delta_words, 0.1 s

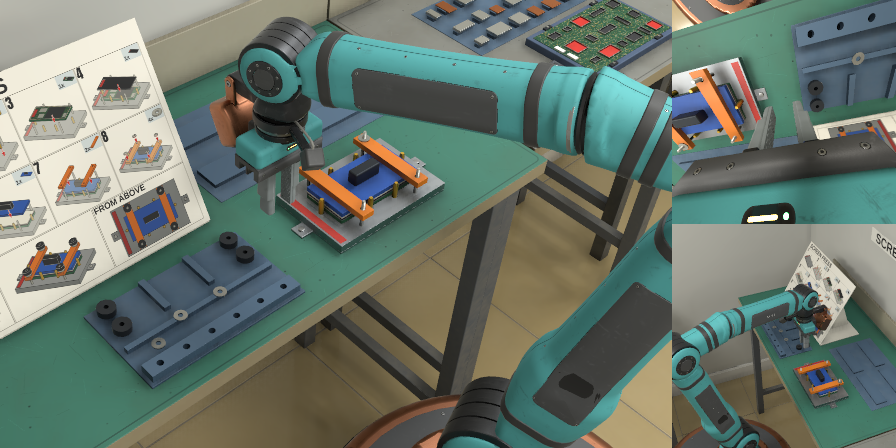R -21 902 1011, 0 100 1, -72 1 -69, 26. Camera 984, 4 68 73, 100 -6 0

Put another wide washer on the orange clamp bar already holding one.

R left 37 down 13 near 56 tipaway 0
